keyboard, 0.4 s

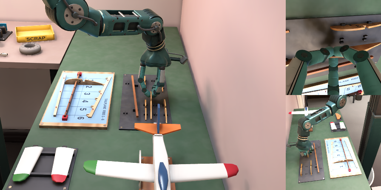R 53 565 1030, -6 97 -25, -49 -25 -83, 0, tips 0 -6 151, 6 3 151, -9 5 153. Base. Camera 598, 2 49 87, 100 -4 0

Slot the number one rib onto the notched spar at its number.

> a10 r26 w4 q3 z25
